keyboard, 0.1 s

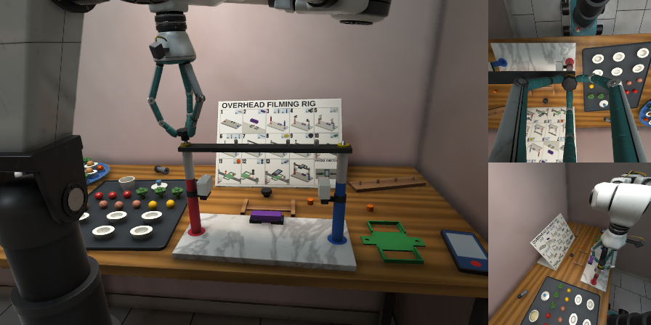R -141 174 674, 0 100 0, -77 0 64, 28, tips 0 -20 199, 18 10 199, -18 10 199. Base. Camera 1253, -2 35 93, 100 5 0

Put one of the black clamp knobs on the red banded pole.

> f1 x15
